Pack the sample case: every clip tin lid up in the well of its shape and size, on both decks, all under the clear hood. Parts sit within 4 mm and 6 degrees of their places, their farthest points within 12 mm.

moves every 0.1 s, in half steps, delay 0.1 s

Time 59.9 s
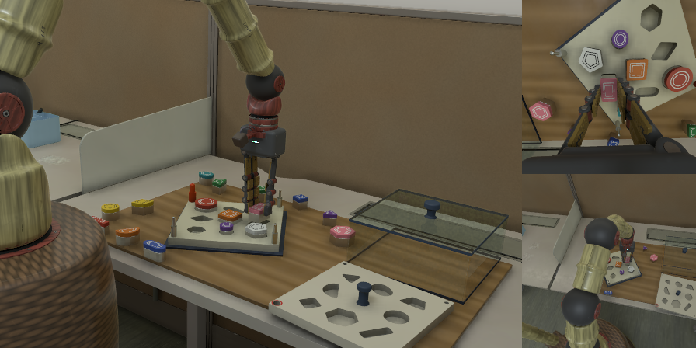C518 R504621572500600500417500556030e457476516

hold
hold
R499500498
R499506498
R498508497
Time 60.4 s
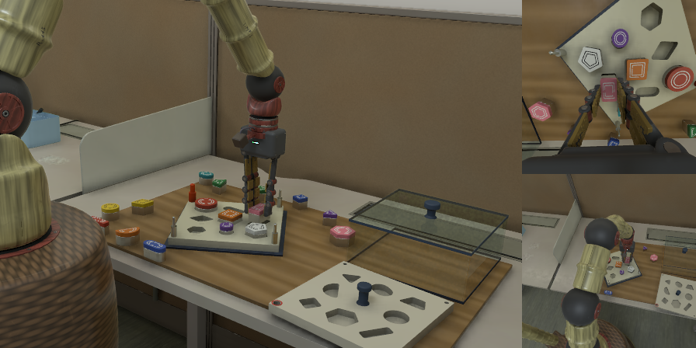C518 R504622572500600500417500556030e457477516

R500508497
R500506497
R500508497
R499508498
R499508498500500500510
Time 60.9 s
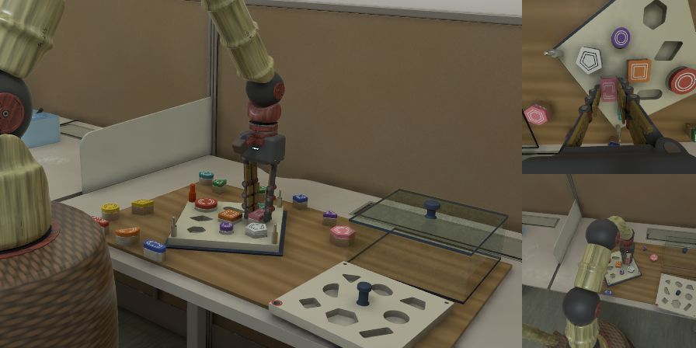C518 R504625572500600500417500556030e458479517

R499504498500500500509
hold
hold
hold
hold
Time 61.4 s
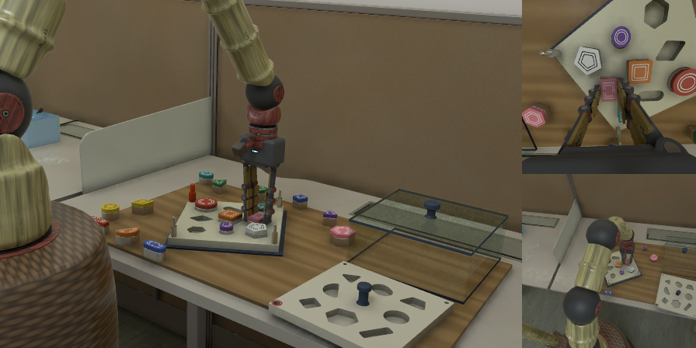C518 R504626572500600500417500556034e458480518

R500498497
hold
hold
hold
R499486498
R499474498
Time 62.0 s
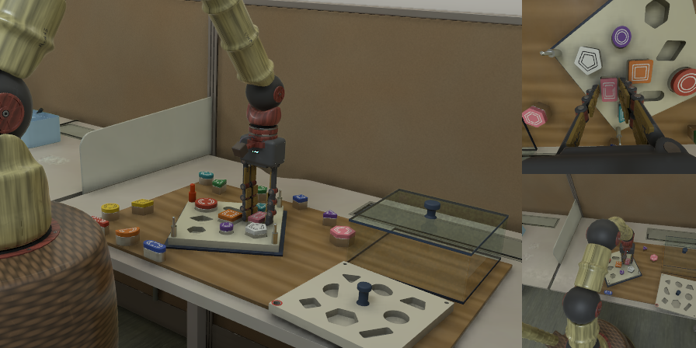C518 R505626572500600499417500556039e459480518

R499458498
R500448503500498500509
R501446519500494500500
R499454537500490500500
R500468562500484500500
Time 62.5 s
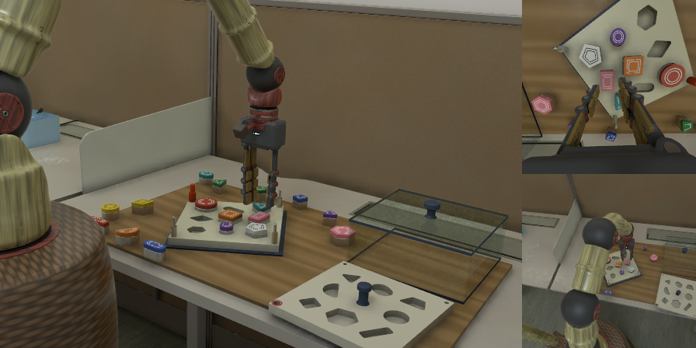C518 R504616575500600500416500554039e456475516

R501482580500480500500
R499494589500478500500
R502496592503476500500
R500496590503476500500
R500498590503478500500
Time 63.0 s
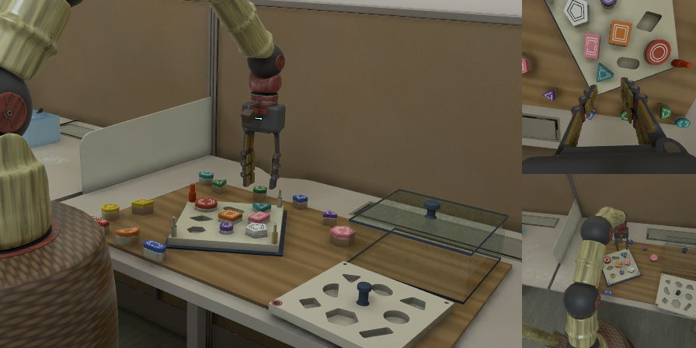C518 R505613597500600500407500537048e455481525

R499508592502478499500
R500518590502478499500
R499528582502478499500
R500532569503482500500
R498528543503488500500
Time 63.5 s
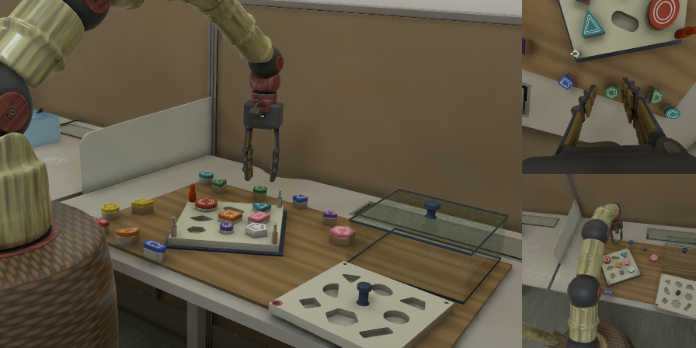C518 R504618620500600499402500518048e456497539

R501518522
R501504504502498499500
R499498498
hold
hold
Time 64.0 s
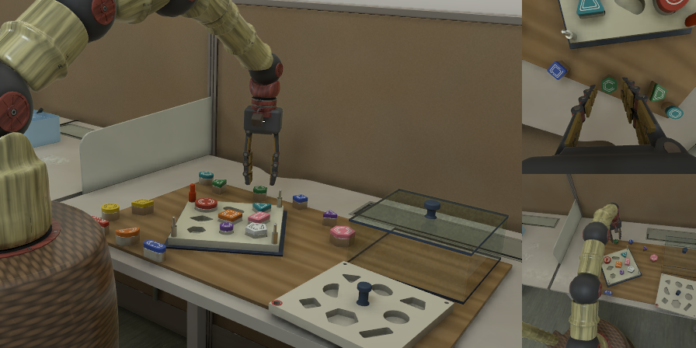C518 R504621625500600500401500514048e457505543

hold
hold
R502496496
hold
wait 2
R498504497
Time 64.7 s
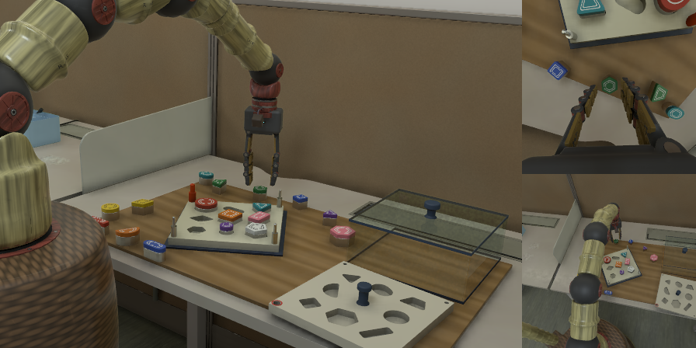C518 R505622625500600500401500514048e457505543

R498514497
R498520497
R499520496
R499516496
R499510496502500499481
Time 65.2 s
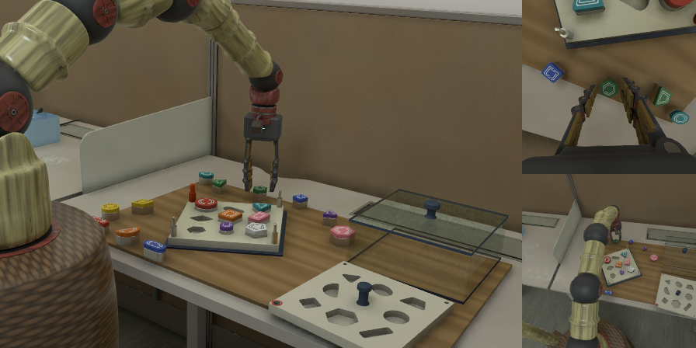C518 R505626625500600500401500514048e457507544

R499504498
hold
hold
R500496497
hold
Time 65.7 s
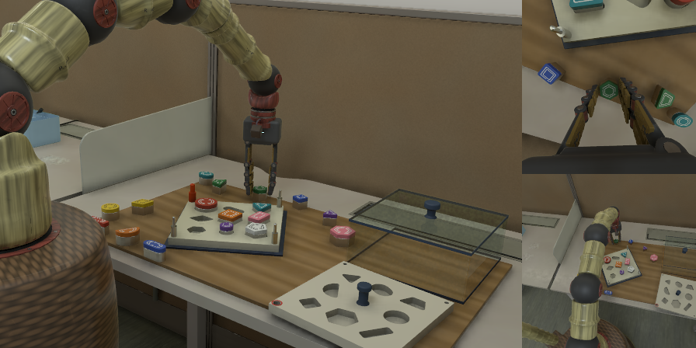C518 R504628625500600500401500514037e457508544

hold
hold
R498496497500500500494
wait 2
R500496497
R500494497
R499486496
R497476492501498502500
R489458478500494500500
